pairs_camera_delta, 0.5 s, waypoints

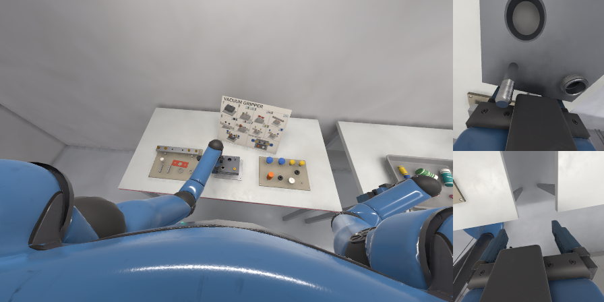R 689 237 725, 0 51 86, 99 9 -5, 94. L -78 100 956, -11 54 83, 4 84 -54, 59. Base. Head 6 59. Camera 894, 0 -51 -86

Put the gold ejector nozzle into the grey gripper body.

R: position x=+0 y=+0 z=+0 | L: position x=+6 y=-1 z=+0 rotation rx=+2.7 ry=+14.4 rz=-8.6 grip=-1 | base forward=+0 left=+0 turn_left=+0.0
